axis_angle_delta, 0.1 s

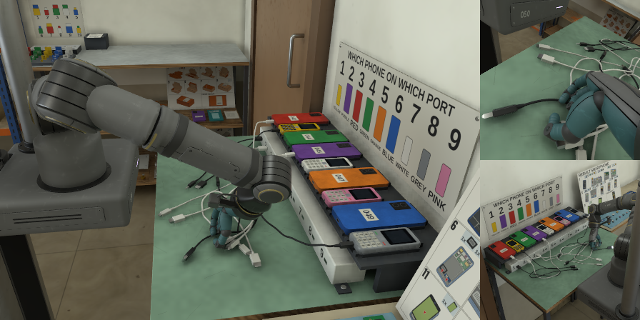R 343 -166 1, -36 -14 -92, -9 99 -12, 11, tips 14 22 90, 15 55 91, 5 37 63. Base. Camera 297 -776 502, 14 88 -46, 99 -15 1

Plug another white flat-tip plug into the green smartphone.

position: 0.1 0.2 -0.1; rotation: -0.15 0.03 -0.99 2.5; gripper: 1.5; index: -0.2 0.8 0.3; middle: 0.0 0.0 0.0
base: 0.0 0.0 0.0
